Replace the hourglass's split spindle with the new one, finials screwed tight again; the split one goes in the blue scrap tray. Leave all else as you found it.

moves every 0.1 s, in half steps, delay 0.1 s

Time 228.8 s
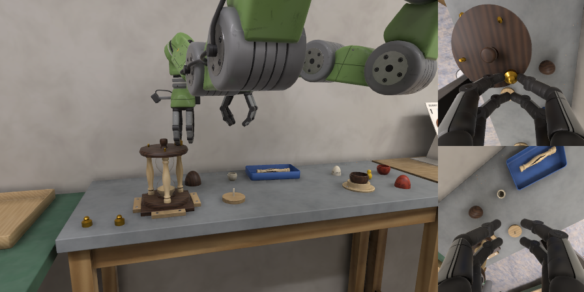C511 R516525486499600499595500469032t519476646i518524646m482524646r482477646e564482428 L474535458500600500507500600018t518516647i518483646m482493643r482506643e498489386

Re497498504 L498498489500554500500t500497499i500504499m500501500r500499500e496516501
L499498494500520500500t500501500i500499500m500499500r500501500
L499496496t500501500i500499500m500499500r500501500
L500494498500494500500t500502500i500498500m500498500r500502500
L502492502500470500500t500502500i500497500m500497500r500503500
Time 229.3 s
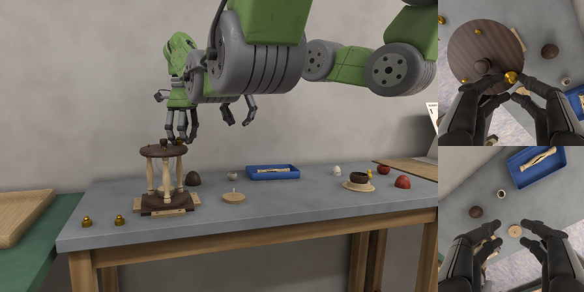C511 R516525486499600500595500469032t519476646i518524646m482524646r482477646e564482428 L474534456500600500539500592021t518519647i518481647m482492643r482507643e498492385

L503492507500442500500t500504500i500495500m500493501r500507501
L502494511500412500500t500503499i500497500m500491502r500510502
L502498513500392500500i500499500m500491503r500510503
L497498514500382500500i500501500m500493502r500508502
L493498513500378500500t500499500m500495501
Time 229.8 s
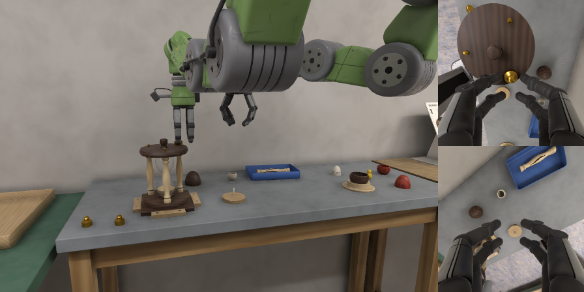C511 R516525486499600500595500469032t519476646i518524646m482524646r482477646e564482428 L474533459500600500472500596029t518522646i518477647m482482646r482518645e498487387

L488496512500376500500r500503501
L486498510500376500500
L485500505502378500500e490478508
L484500501502384502500t500498500i500503500m500502500r500498500e491484506
Re495506505 L484504497500396500500t500496500i500505500m500504500r500495500e491484504
